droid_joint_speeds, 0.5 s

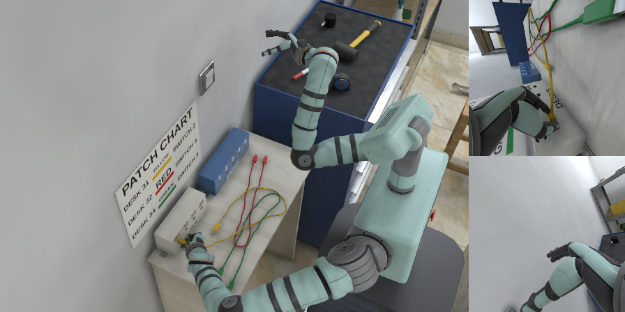R joints 80 -16 37 124 -3 -108 88, 536 -266 1363, 93 31 -21, 32 -95 3, 81, tips 13 -10 103, 18 89 104, 3 90 105. L joints 59 58 -83 85 -38 1 51, 587 205 853, 77 1 -64, -2 100 0, 5, tips 14 -27 104, 14 -53 106, 5 -38 53. Torso joints 287. Camera 8 892 2310, 32 -57 -76, -88 -48 -1

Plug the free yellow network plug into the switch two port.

[0.00, 0.00, 0.00, 0.00, 0.00, 0.00, 0.00, 0.00, 0.000, 0.000, 0.000, 0.000, 0.000, 0.000, 0.000, 0.000, 0.000, 0.00, 0.00, 0.00, 0.00, 0.00, 0.00, 0.00, 0.80, -0.001, 0.016, 0.001, -0.001, -0.011, 0.000, 0.000, 0.001, 0.014, 0.000]
